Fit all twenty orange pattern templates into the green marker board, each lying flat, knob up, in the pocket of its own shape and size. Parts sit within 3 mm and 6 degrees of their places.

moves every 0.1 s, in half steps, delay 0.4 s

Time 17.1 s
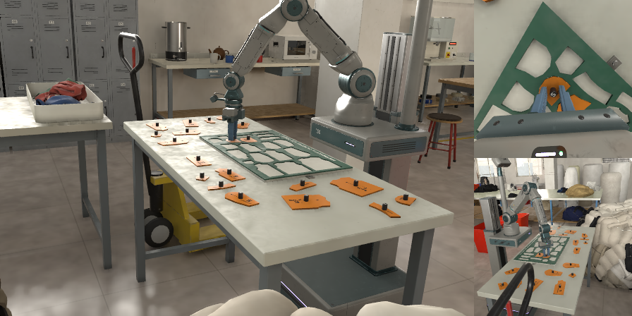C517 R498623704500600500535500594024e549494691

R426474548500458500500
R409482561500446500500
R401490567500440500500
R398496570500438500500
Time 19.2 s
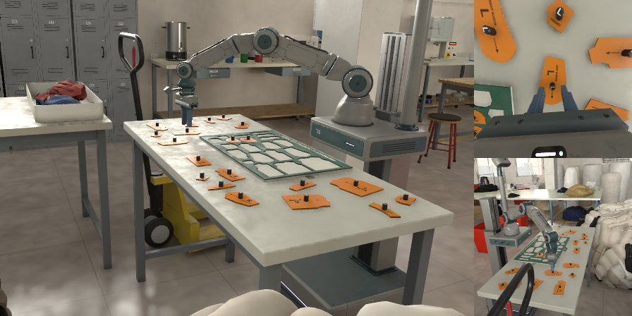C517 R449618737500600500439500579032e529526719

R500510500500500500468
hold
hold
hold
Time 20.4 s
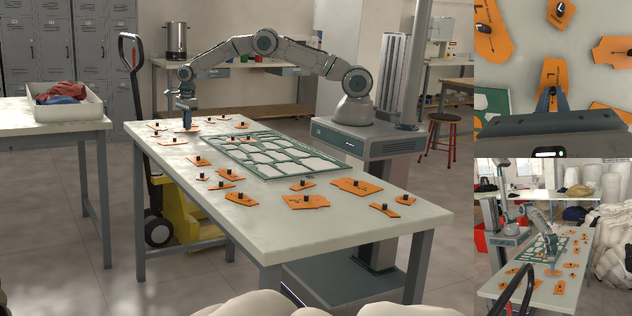C517 R449620737500600500439500580013e528527719

R586480402500552500500
R588490402501554498500
R586494402501554498500
R586496402501554498500e552452424
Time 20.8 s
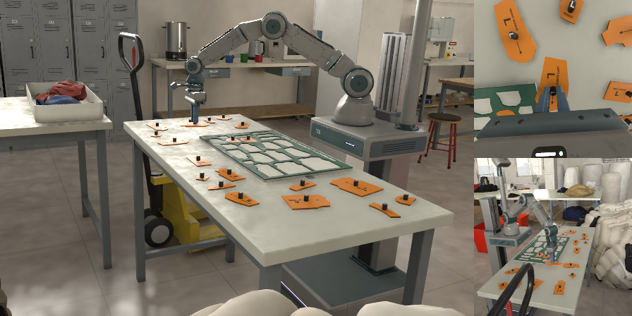C517 R462611721499600500464500593013e537507708

R586496402500554500500e555456427
R587498400500552500500e556462432
R586500402500552500500e556466436
R586504402500554500500e556472436
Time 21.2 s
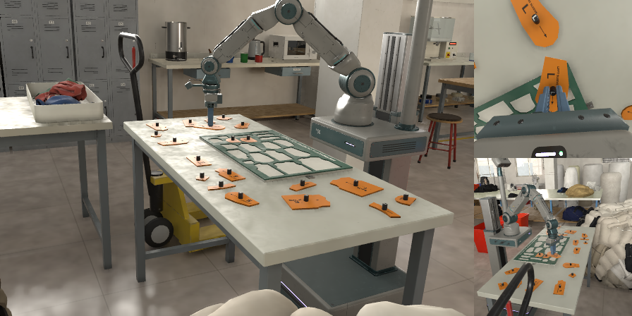C517 R478609704500600500496500600013e545497697

R586506402500554500500e556478438
R586508402500554500500e558482439
R586508404500552500500e557486441
R582508409500550500500e554490444
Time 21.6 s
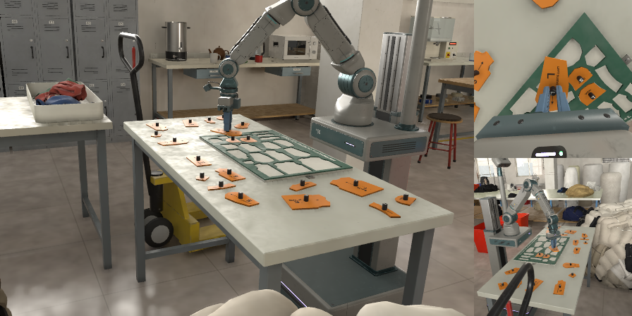C517 R498609681500600500538500593013e560487680

R573510416500546500500e550494449
R557518432498538499500e535502457
R543526451498528499500e518510464
R526532473500516500500e500514475
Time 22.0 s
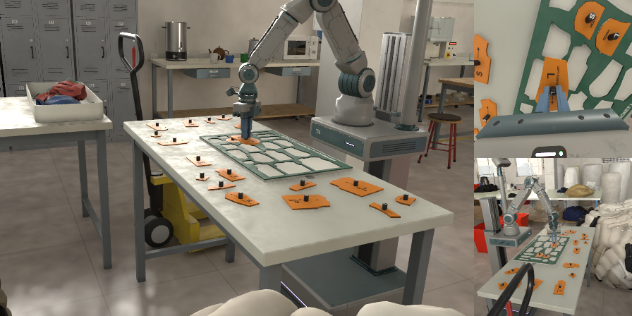C517 R515611662500600501568500573013e571484667

R513532487500508500500e488516484
R504528495
R501520498
R500510500
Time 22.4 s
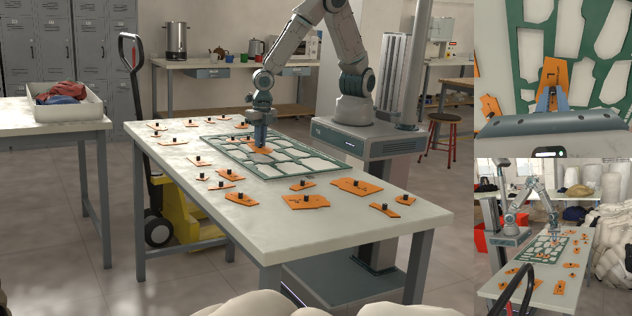C517 R524615651500600500582500558013e576485661

hold
hold
hold
hold
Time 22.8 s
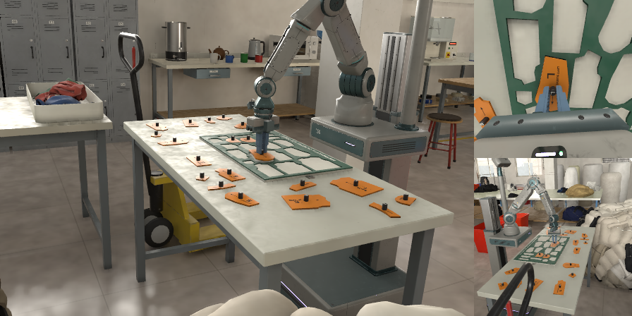C517 R525620650500600500583500556013e574488658

R500502500
R500504500
R500508500
R500508500
R500508500
R500506500
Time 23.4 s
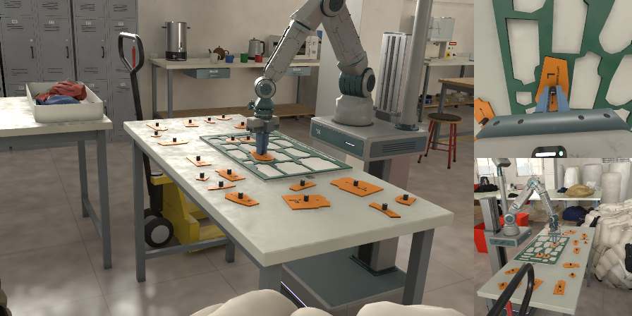C517 R525621650500600500583500556013e573488658

hold
hold
hold
R500502500500500500511
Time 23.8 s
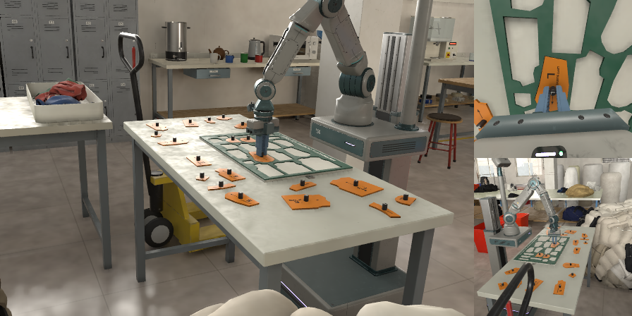C517 R525622650500600500583500556013e572489658

hold
hold
hold
R499490502
R499476502
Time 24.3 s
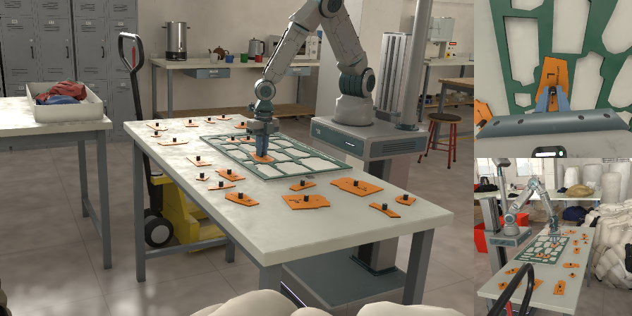C517 R525622650500600499583500556024e572489658

R493466489500500500508
R482468471
R465474445502502501500
R449478418
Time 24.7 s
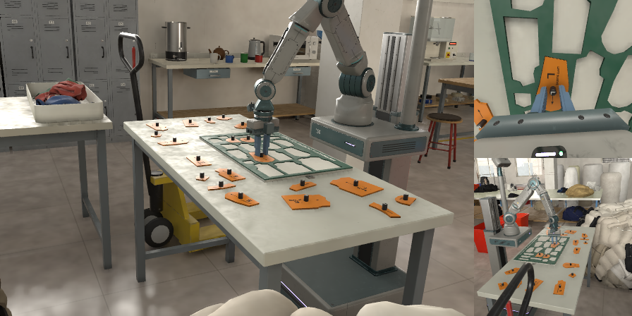C517 R525621650500600500583500556024e572489658

R434484397
R425492386500502500500
R425500386
R432506392
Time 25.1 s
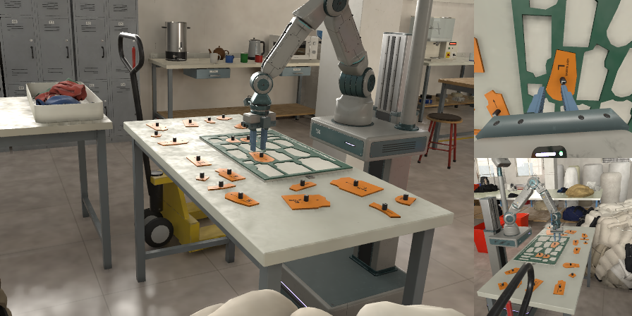C517 R519614640500600500583500555032e575489654

R441512408
R453520430
R469522454498502499500
R485518476
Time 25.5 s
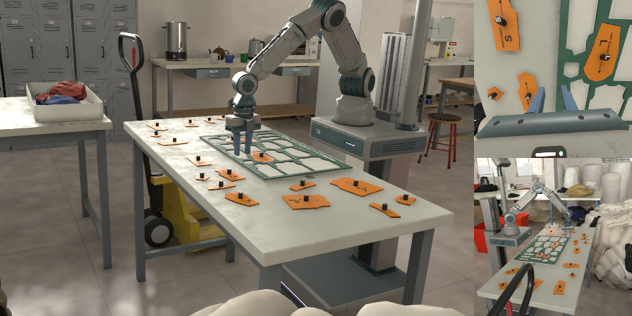C517 R505614617500600501584499555032e570502643

R493510489
R499504497499500502500
hold
hold
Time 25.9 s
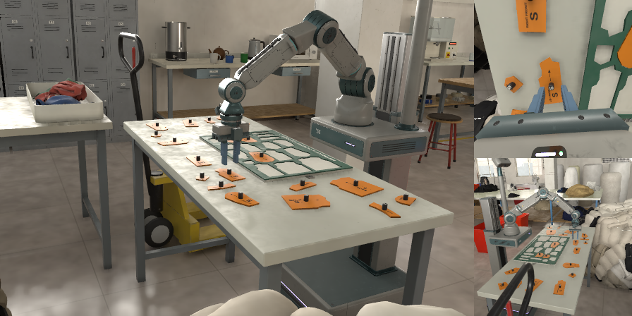C517 R498618607501600500584499554032e565513638

hold
R502510501
R504522501
R504530501
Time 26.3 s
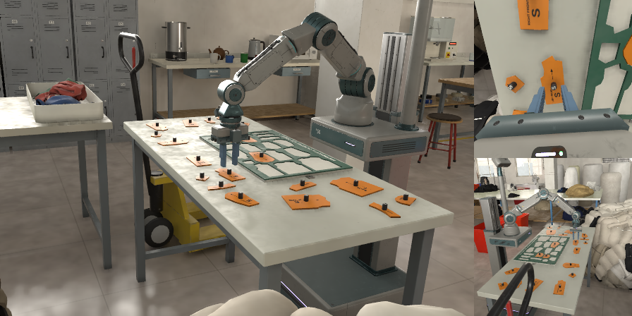C517 R497618606500600500584500554032e565513638

R502528501
R500518500
R499510502500500500468
hold
hold
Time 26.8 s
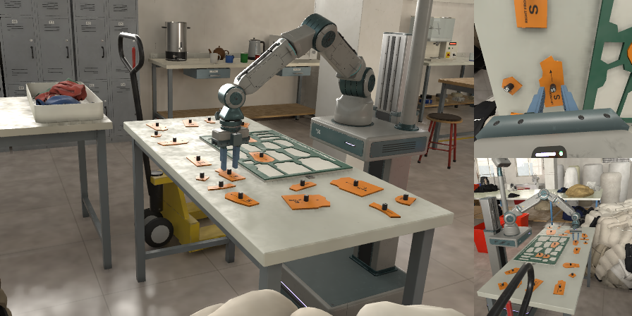C517 R498622606500600500584500554032e565514637

hold
R500498500
R500486500
R499470502500498500500
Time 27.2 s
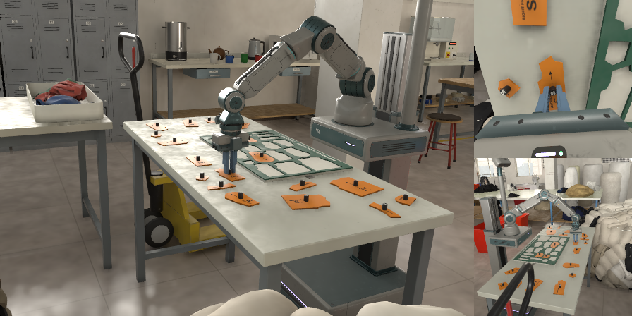C517 R498624606500600500584500554013e564516637

R503456511500482500500
R503452522500462500500
R504454539500436500500
R506460554501414498500
R509474564501400498500
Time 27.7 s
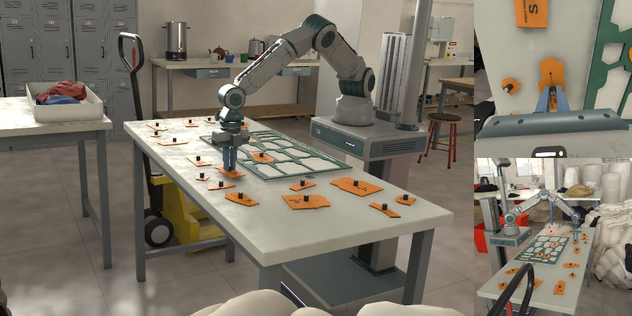C517 R498621607500600500583500555013e565514638

R510486568501392498500
R510494568499390497500
R508496568499388497500
R508498568501388498500
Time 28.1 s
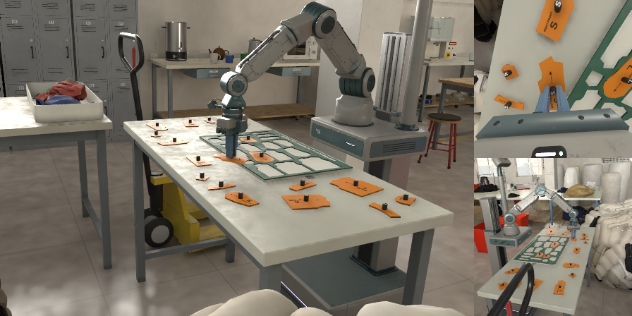C517 R499612617500600500540500592013e564502648

R510500568501388498500
R510500568500390500500
R510502568501390498500
R508502568501390498500
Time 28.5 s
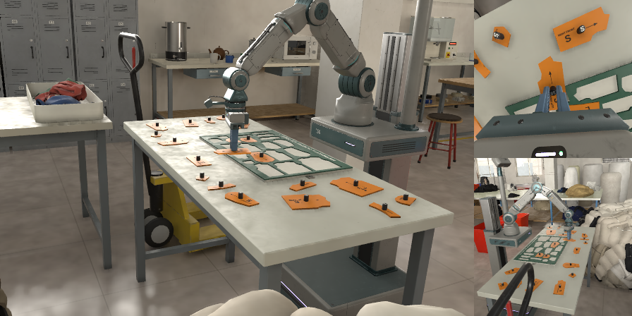C517 R501611629500600500473500596013e561496659

R508504566501390498500
R509504564498396499500
R508506559498404499500
R506512546500422500500
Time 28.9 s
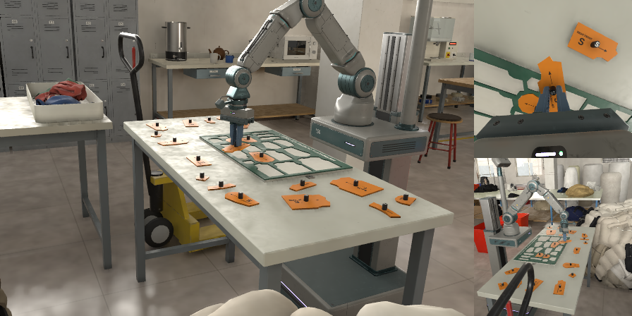C517 R503611645500600500409500541013e557491675

R504520533501442498500
R502528520501466498500
R501530511500484500500
R501526504
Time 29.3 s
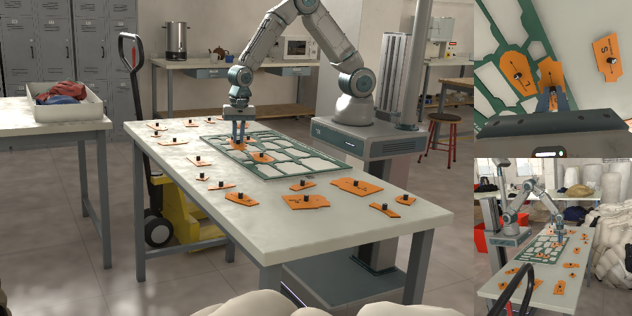C517 R504613657500600500403500476013e555489688

R502520501
R502510501500500500500
R500504500
hold
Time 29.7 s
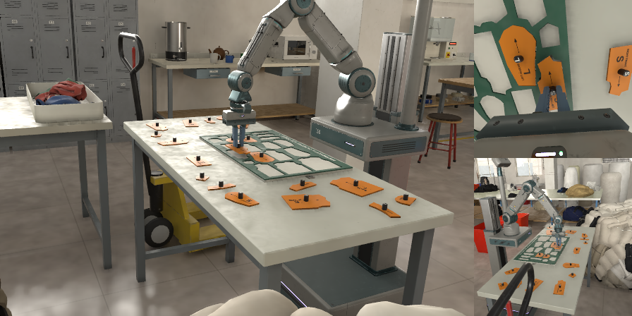C517 R504618659500600500408500461013e552491690

hold
hold
R500502500500506500500
R500506500500510500500
R498510499
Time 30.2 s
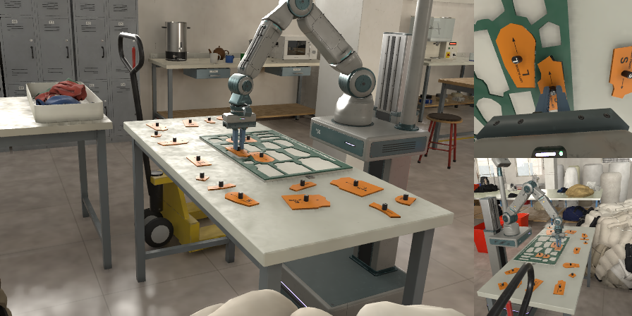C517 R504620659500600500408500461013e551492689

R500512500
R500510500
hold
R500502500
hold
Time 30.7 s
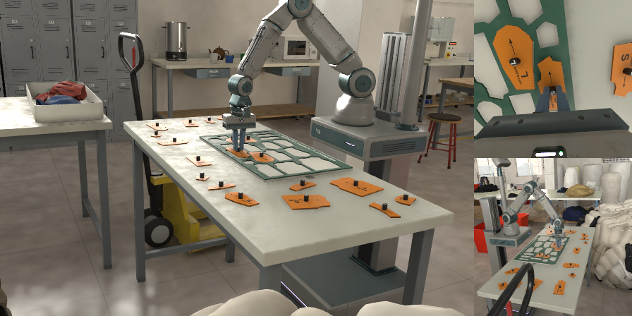C517 R504621659500600500406500465013e550493688

hold
R500502500500500500511
hold
hold
hold
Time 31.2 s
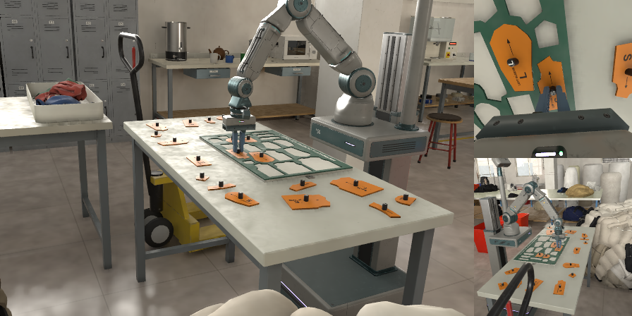C517 R504622659500600500406500465013e550494688

R500490500
R500476500
R489466494500510500508
R469468484500526500500e508496482
R439474468502550501500e495516465
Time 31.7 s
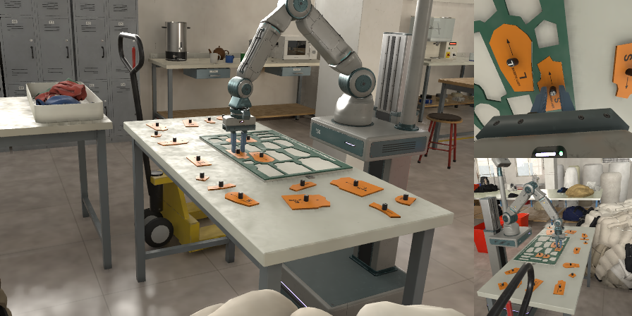C517 R504622659500600500406500465024e550494688

R409478450502574501500e478538451
R391486440500590500500
R385496438500594500500
R400508445501584503500
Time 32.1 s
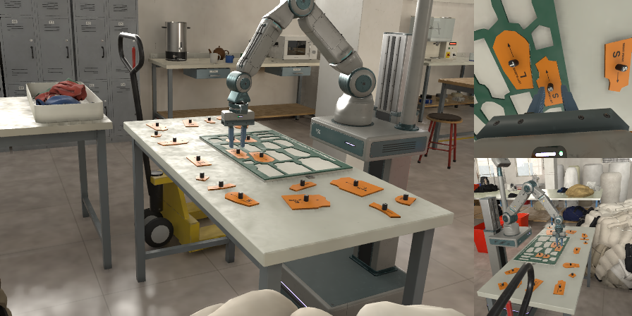C517 R502617658500600500404500472032e552492688

R422520456501566503500
R448522471499544502500
R471518486499524502500
R487508496499510502500
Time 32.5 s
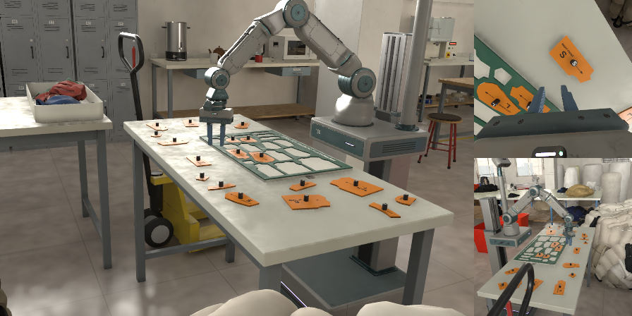C517 R482614647501600500404501529032e545502677

hold
hold
hold
hold
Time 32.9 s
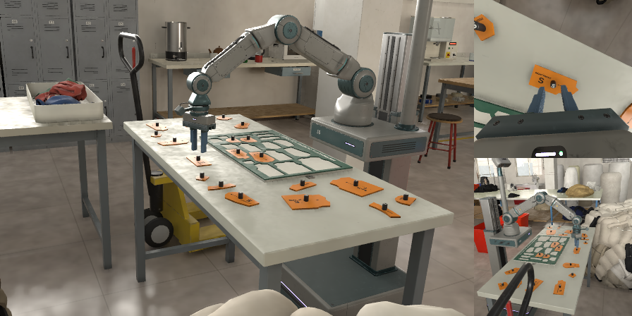C517 R470618640500600500420500560032e540515670

R502512501
R503522499
R504530499
R502528501
R502520501
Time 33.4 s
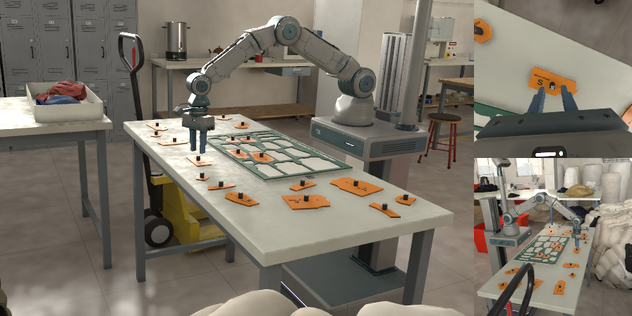C517 R469618640500600500421500561032e540515670

R500510500500500500468
hold
hold
hold
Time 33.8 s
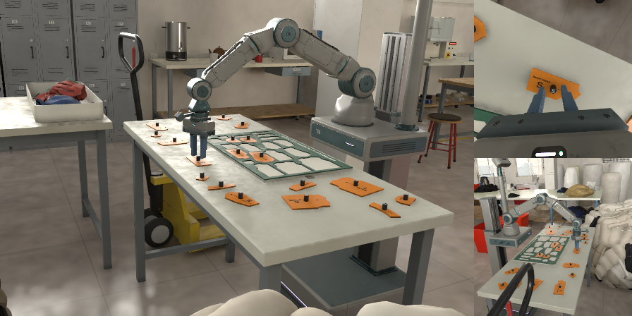C517 R470623640500600500421500561032e539517669

R500498500
R500484500
R501468503
R514456515
R534454532
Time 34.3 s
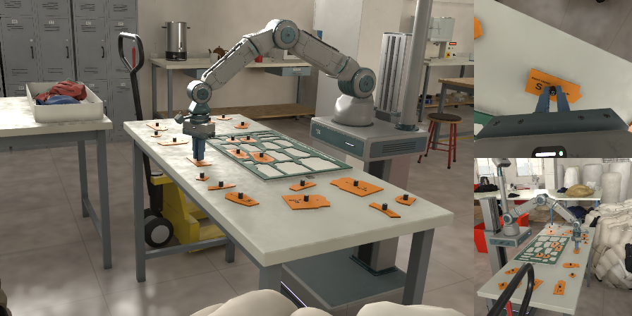C517 R470624640500600500421500561013e538518669

R557452552
R576458571
R591472582
R596486588
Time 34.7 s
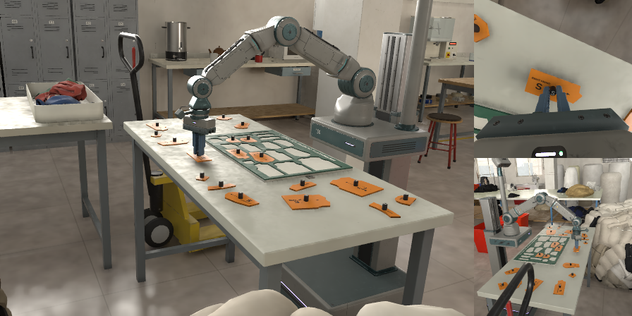C517 R471619641500600500421500561013e540514670

R598498588
R598502588
R593504582
R585508576
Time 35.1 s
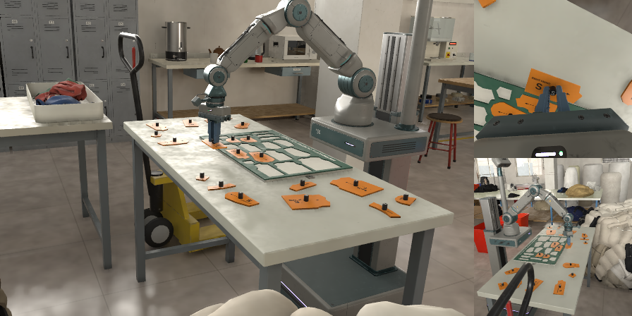C517 R485611654499600500421499561013e550497678

R567516559
R549522545
R527528526
R515532513
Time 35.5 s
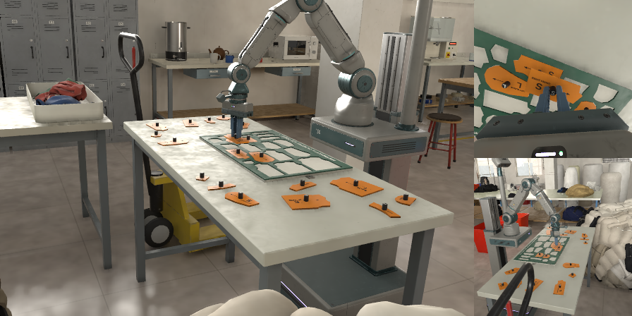C517 R506611673499600500421499561013e562484689

R505528504
R501520503
R500510500
hold
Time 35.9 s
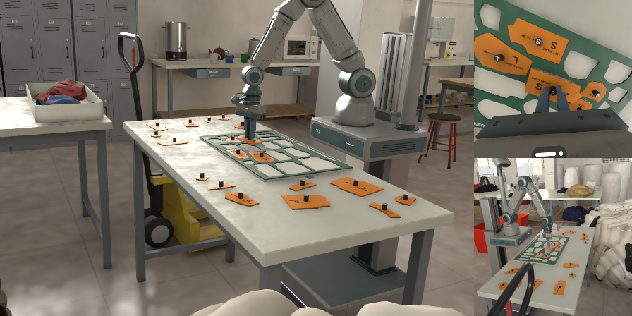C517 R515616681500600500421500561013e561484691

hold
hold
hold
R500502500
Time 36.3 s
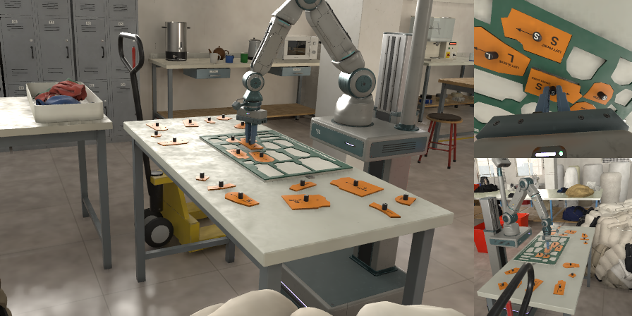C517 R516620682500600501421500561013e559485691

R500506500
R500510500
R500512500
R500510500
R500506500
hold
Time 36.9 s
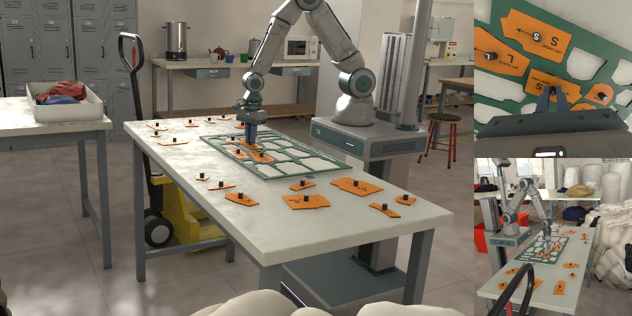C517 R516620682500600500421499561013e559485691

hold
R500500500498500499511
hold
hold
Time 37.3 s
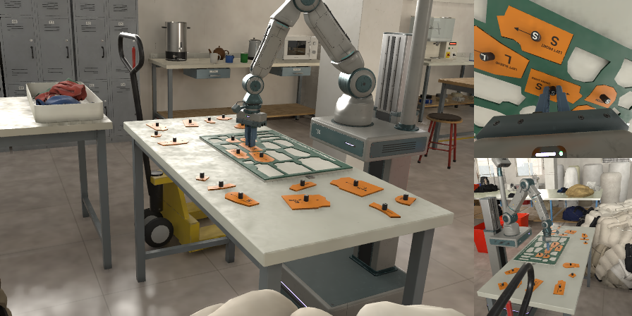C517 R515622682500600500421500561013e558487690

hold
R500498500
R500486500
R497470501502500501508
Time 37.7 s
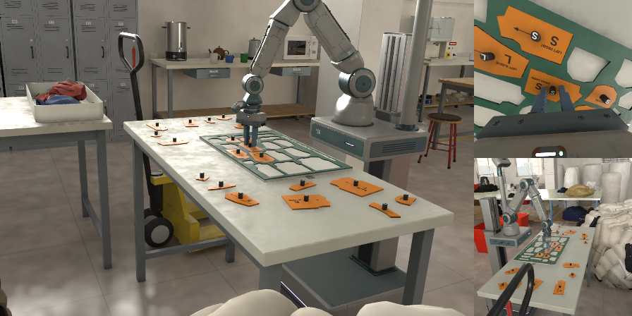C517 R515622682500600500421500561024e557487691

R482462505503496499500
R457462509503488499500
R421470519503480497500
R396476523506472496500
R378486526508468496500
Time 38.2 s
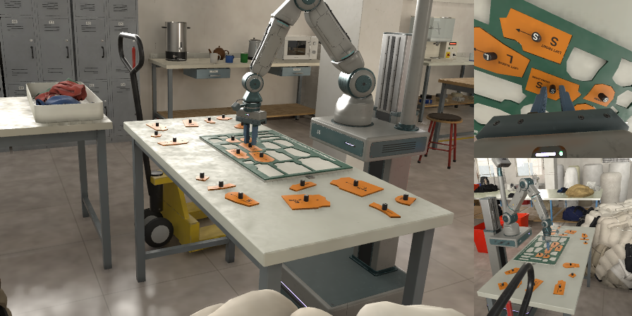C517 R515619682500600500420500561032e560484691

R372492526508466496500
R369496529508464496500
R369498529509464499500
R369502527509464499500
